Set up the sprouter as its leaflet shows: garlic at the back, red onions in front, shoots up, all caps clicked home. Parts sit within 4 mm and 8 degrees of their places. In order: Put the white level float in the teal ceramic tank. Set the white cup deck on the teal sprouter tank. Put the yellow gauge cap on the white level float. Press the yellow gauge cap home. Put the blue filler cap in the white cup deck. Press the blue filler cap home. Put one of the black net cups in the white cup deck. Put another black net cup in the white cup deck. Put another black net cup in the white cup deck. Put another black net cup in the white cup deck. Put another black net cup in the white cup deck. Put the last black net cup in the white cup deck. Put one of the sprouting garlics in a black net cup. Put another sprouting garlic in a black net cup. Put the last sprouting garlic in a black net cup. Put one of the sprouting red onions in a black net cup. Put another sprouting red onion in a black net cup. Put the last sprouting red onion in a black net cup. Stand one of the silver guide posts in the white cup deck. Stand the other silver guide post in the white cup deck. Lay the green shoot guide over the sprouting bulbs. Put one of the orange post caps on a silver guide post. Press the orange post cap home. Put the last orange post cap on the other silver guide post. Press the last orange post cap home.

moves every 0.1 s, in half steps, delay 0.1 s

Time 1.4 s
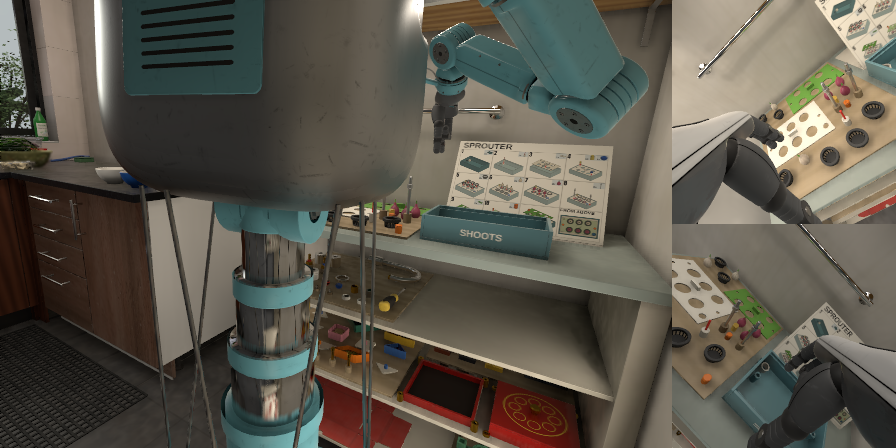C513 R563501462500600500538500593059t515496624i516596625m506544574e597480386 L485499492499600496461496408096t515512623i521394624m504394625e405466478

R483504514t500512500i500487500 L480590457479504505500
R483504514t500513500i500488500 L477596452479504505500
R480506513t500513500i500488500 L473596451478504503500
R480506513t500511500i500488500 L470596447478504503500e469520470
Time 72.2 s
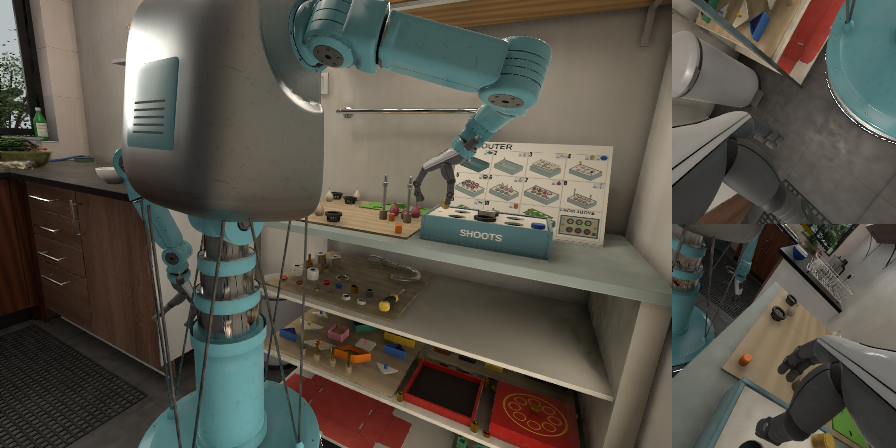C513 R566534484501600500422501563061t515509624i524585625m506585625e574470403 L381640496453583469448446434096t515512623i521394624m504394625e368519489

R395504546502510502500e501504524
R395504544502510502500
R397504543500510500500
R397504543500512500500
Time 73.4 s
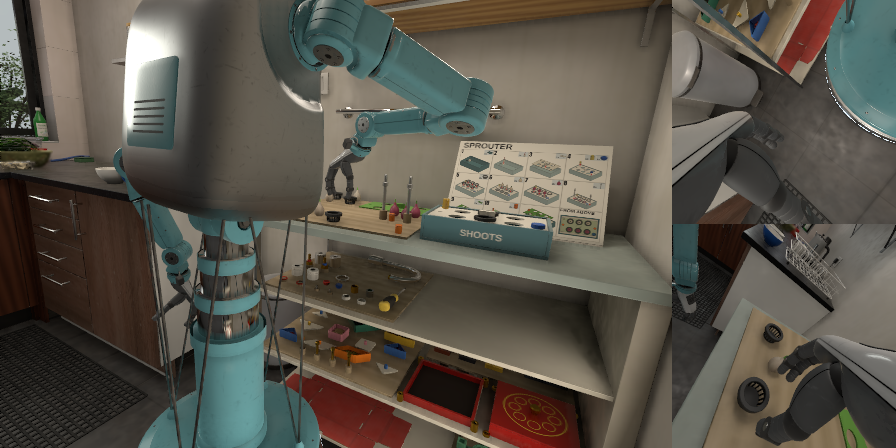C513 R504537510500600500438501578061t515509624i524585625m506585625e567481436 L381641496453583469448446434096t515512623i521394624m504394625e368519489

R487500507502502500500
hold
hold
hold
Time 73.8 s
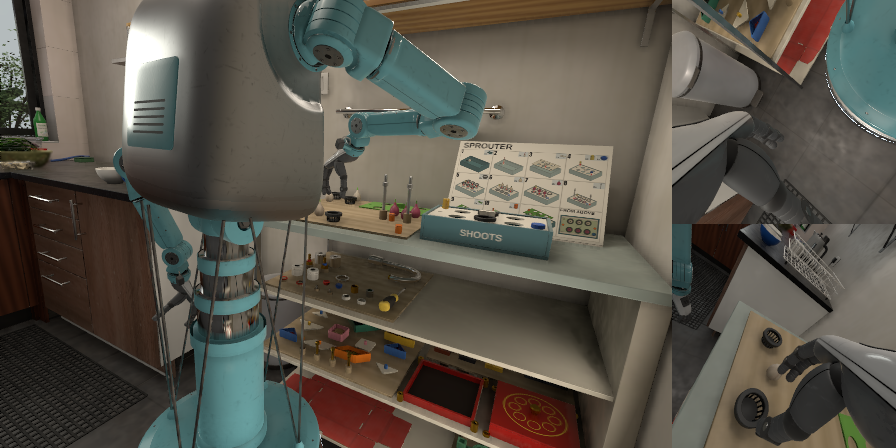C513 R502537512501600500439500579061t515509624i524585625m506585625e565482440 L381640496453583469448446434096t515512623i521394624m504394625e368519489

R500520498
R499540496498498502500
R500554498
R502558500t500503500i500497500m500497500
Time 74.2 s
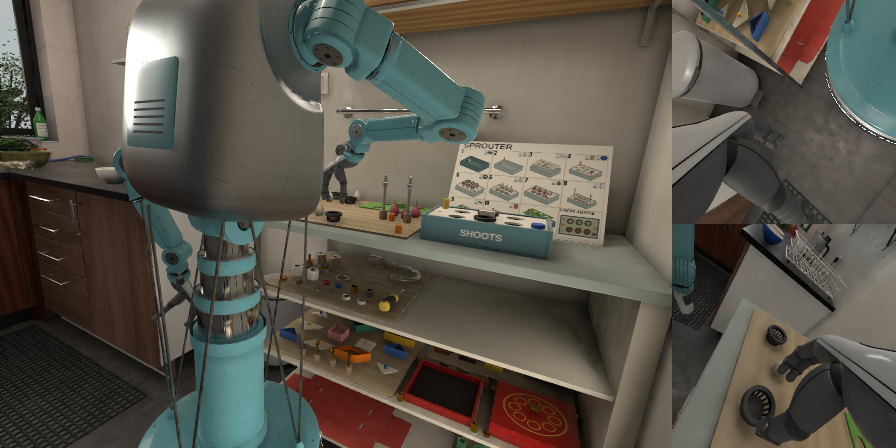C513 R502542511500600500438500579061t515509624i524585625m506585625e564484439 L381640496453583469448446434096t515512623i521394624m504394625e368519489

R500550498t500505500i500495500m500495500
R500536498i500495500
R500520500t500504500i500495500m500495500
Rt500504500i500495500m500495500
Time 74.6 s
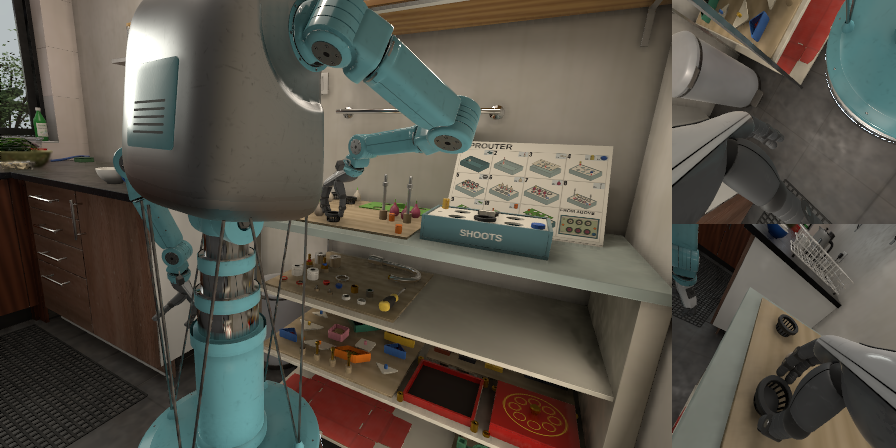C513 R502552511500600500438500578052t515513624i524580625m506580625e562489438 L381640496453583469448446434096t515512623i521394624m504394625e368519489

Rt500504500i500495500m500495500
Rt500501500i500499500m500500501
Rt501506500i499499500m500499500
Rt501510499i499497500m500497499
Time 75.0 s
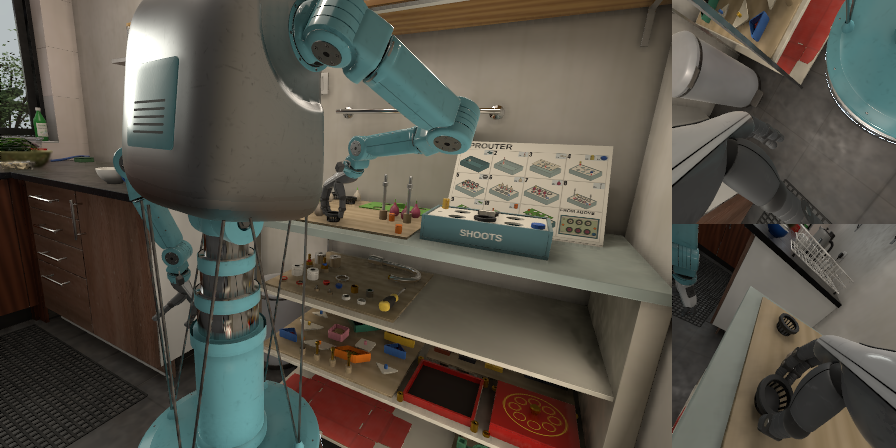C513 R502552511499600500438500578050t515513625i524577625m506578626e562490438 L381640496453583469448446434096t515512623i521394624m504394625e368519489

Rt501511498i499496499m500496498
R500490500t501511498i500493499m500494498
R502468500
R508446498500502500500t500511499m500494499
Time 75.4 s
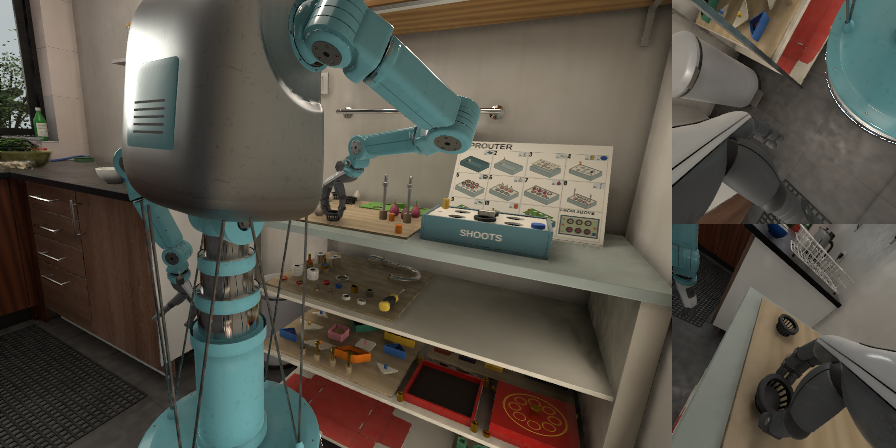C513 R502551511499600500438500578047t515515624i524577625m506578625e562489438 L381640496453583469448446434096t515512623i521394624m504394625e368519489

R521432495500506500500
R545432490500514500500e531456473
R572446482500520500500
R591466476500526500500
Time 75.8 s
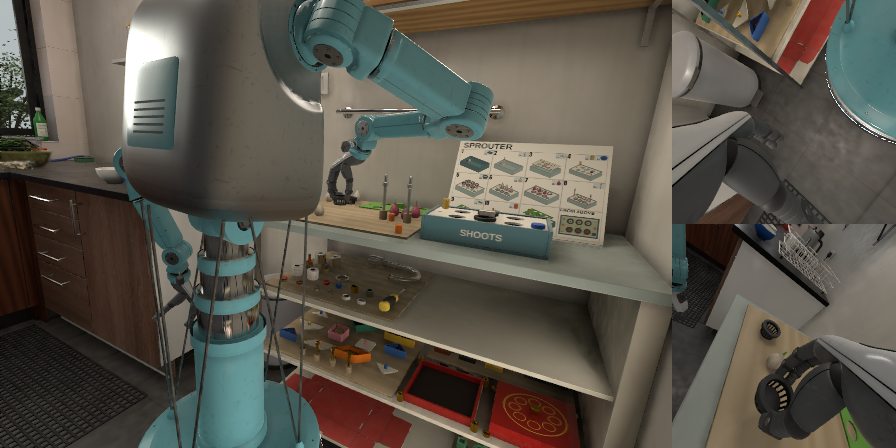C513 R508537510500600500444500583047t515515624i524577625m506577625e567483435 L381641496453583469448446434096t515512623i521394624m504394625e368519489

R601482473498530500500
R605492475498530500500
R607494474500530500500
R606494472500530500500
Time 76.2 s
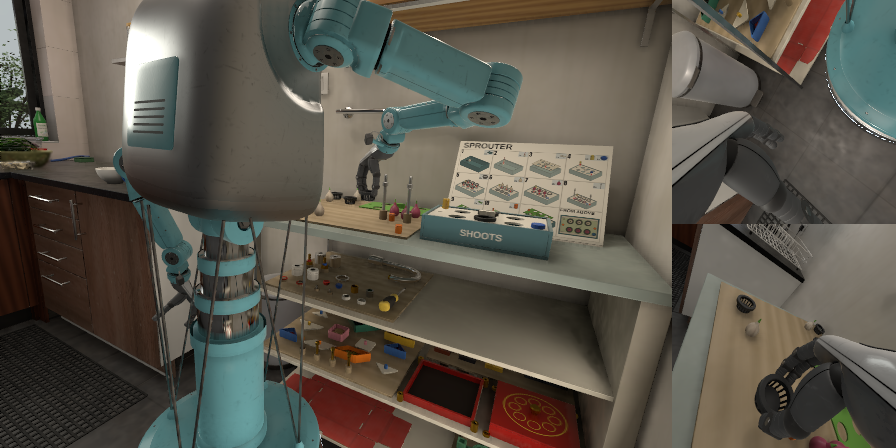C513 R529534504499600500462500592047t515515624i524577625m506577625e572477420 L381640496453583469448446434096t515512623i521394624m504394625e368519489

R606494472500530498500
R606494472500530498500
R606494472500532500500e501476451
R606494472500532500500e501474457
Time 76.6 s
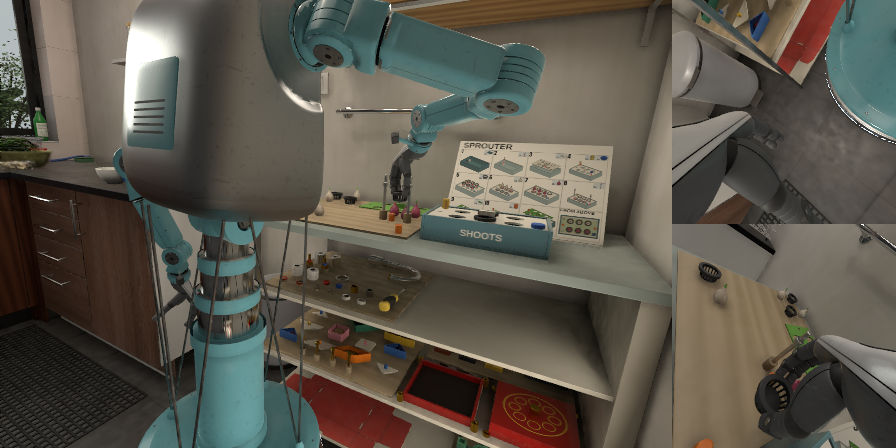C513 R552532498500600500483500599047t515515624i524577625m506577625e574472407 L381640496453583469448446434096t515512623i521394624m504394625e368519489

R605492473500530500500
R605492473500530498500
R606494472500530498500
R606494472500530500500
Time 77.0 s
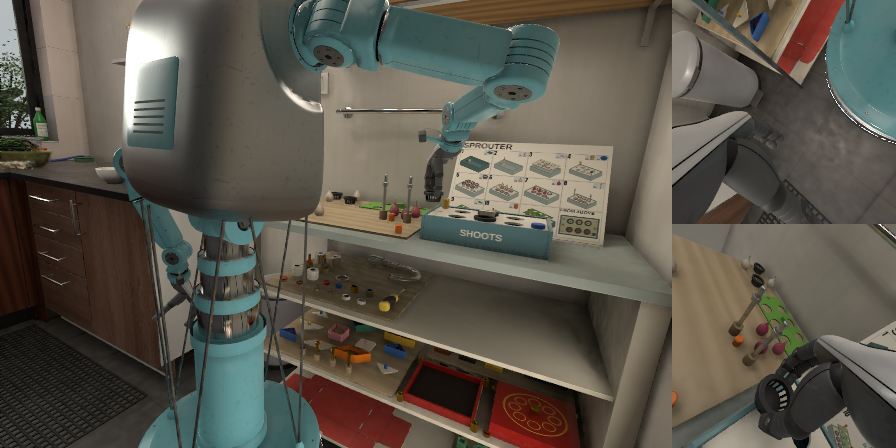C513 R574531492500600500506500600047t515515624i524577625m506577625e573468398 L381640496453583469448446434096t515512623i521394624m504394625e368519489

R607494474500530500500
R607494474500532498500
R606492472500532498500
R605492473500530500500
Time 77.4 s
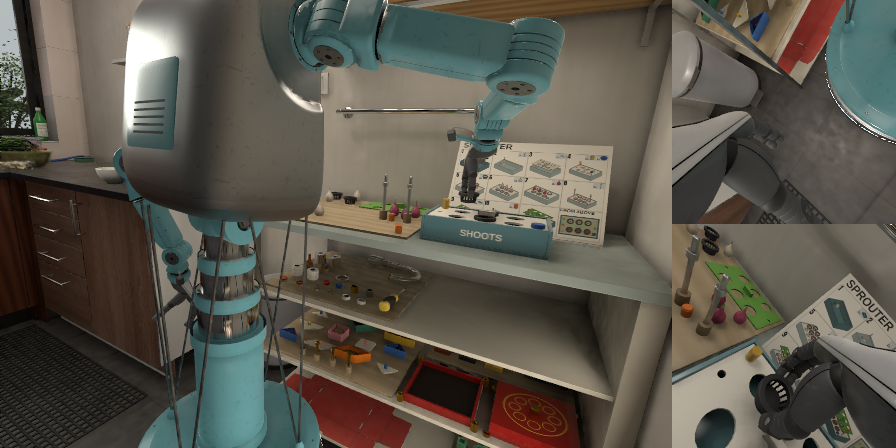C513 R597529487500600500528500596047t515515624i524577625m506577625e573466395 L381640496453583469448446434096t515512623i521394624m504394625e368519489

R606494472500530500500
R599502476500528498500e504496518
R585514479500526498500
R562526484500518498500
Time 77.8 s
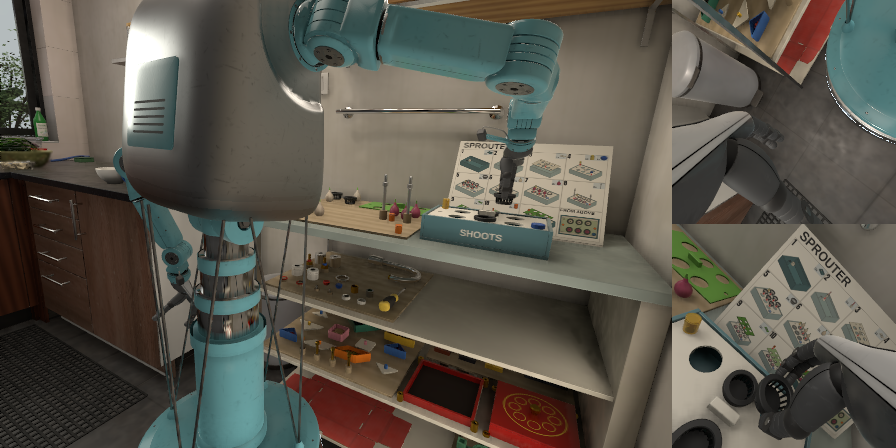C513 R618529481499600500547500588047t515515624i524577625m506577625e573466397 L381640496453583469448446434096t515512623i521394624m504394625e368519489

R531536491500510498500
R512530497
hold
R500504500
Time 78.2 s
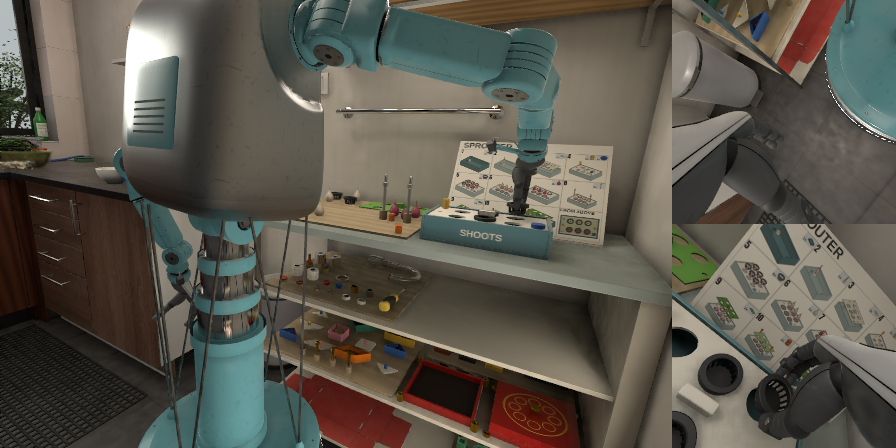C513 R624535479500600500553500585047t515515624i524577625m506577625e574468400 L381640496453583469448446434096t515512623i521394624m504394625e368519489

hold
hold
R498508498500500502500
R495516497
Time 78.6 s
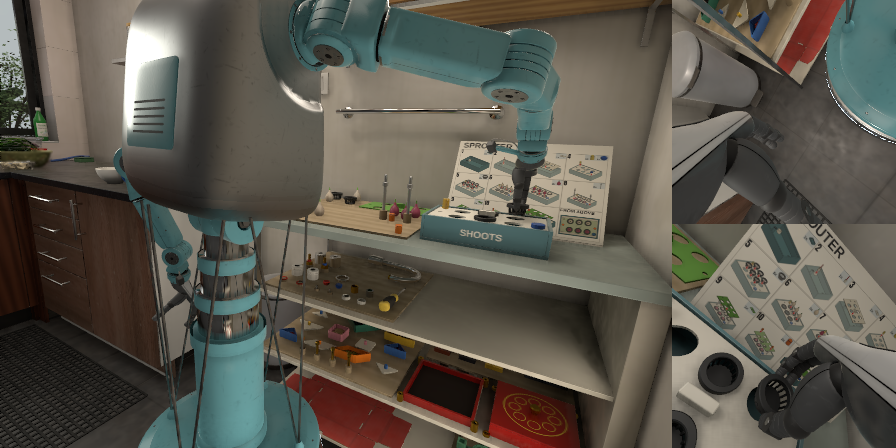C513 R624535479500600500553500585047t515515624i524577625m506577625e574469401 L381640496453583469448446434096t515512623i521394624m504394625e368519489

R495522497
R498522498
R500522500
R500518500t501509499i499496499m500496499
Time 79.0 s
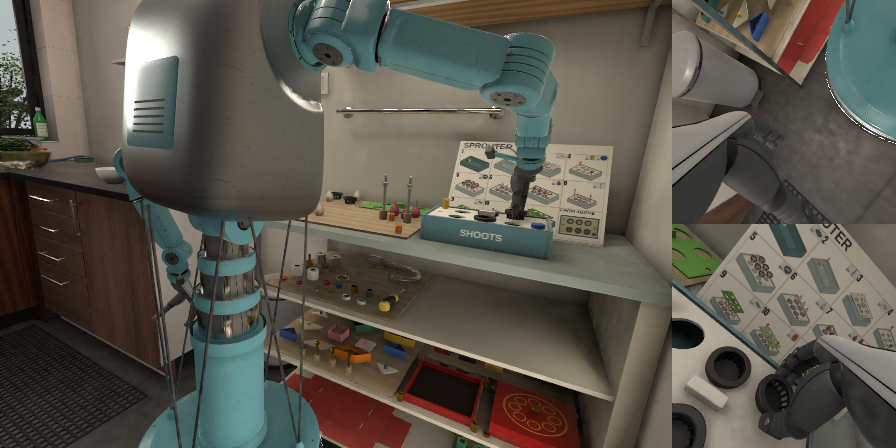C513 R623540479499600500553500585047t515515624i524577625m506577625e573470401 L381640496453583469448446434096t515512623i521394624m504394625e368519489

R500512500t500503500i500499500m500499500
R500506500t500499500i500501500m500501500
Rt500499500i500501500m500501500
Rt500498500i500502500m500502500
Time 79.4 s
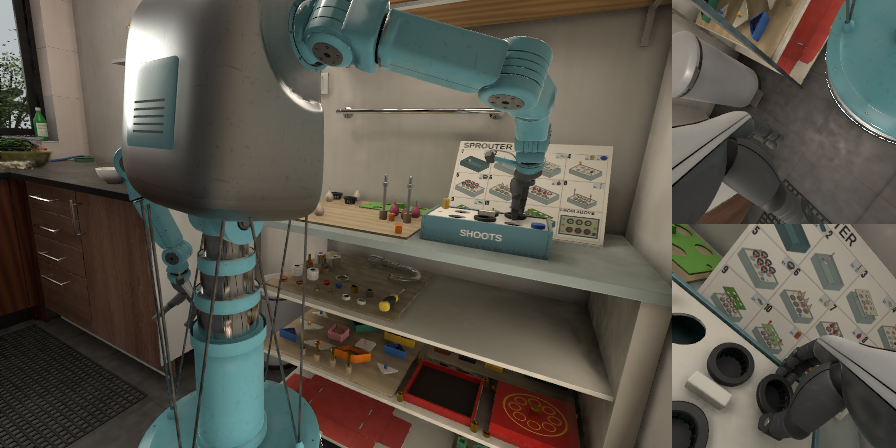C513 R624542479499600500553500585050t515514624i524578625m506578625e573471402 L381640496453583469448446434096t515512623i521394624m504394625e368519489

Rt500498500i500502500m500503500
Rt500497500i500503500m500503500
Rt500497500i500502500m500503500
R500490500m500503500
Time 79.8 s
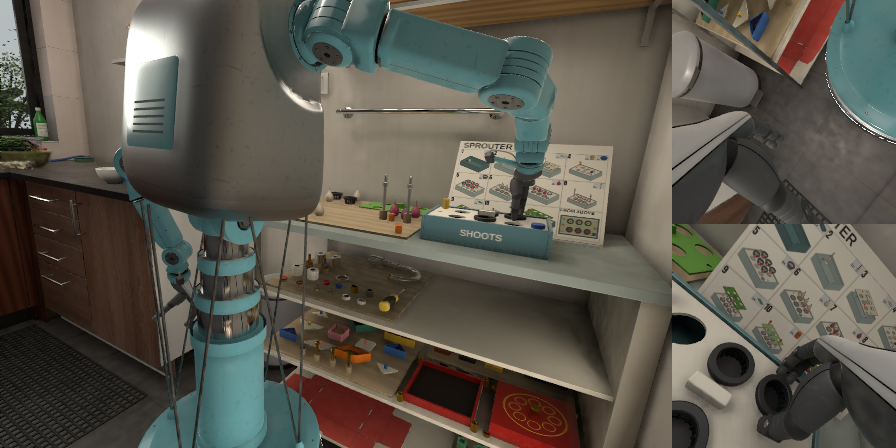C513 R623542479499600500553500585055t515511624i524581625m506581625e573471402 L381640496453583469448446434096t515512623i521394624m504394625e368519489

R500468500t500499500
R498442500500498500500t500501500i500501500m500501500
R493422504m500499500
R479414509500496502500
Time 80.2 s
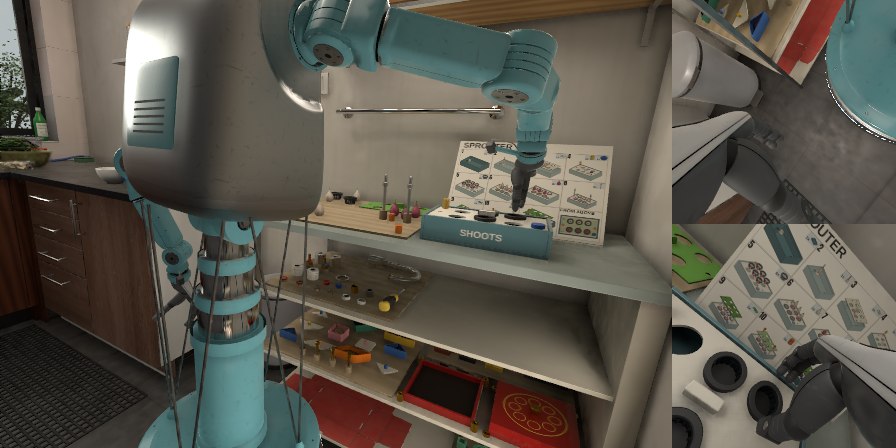C513 R623533479499600500552500585057t515510624i524582625m506583625e573469400 L381640496453583469448446434096t515512623i521394624m504394625e368519489

R464416512500492502500
R445428520500488500500
R424446527500486500500e501476487
R405466535500482500500t500498500i499503500m500503500
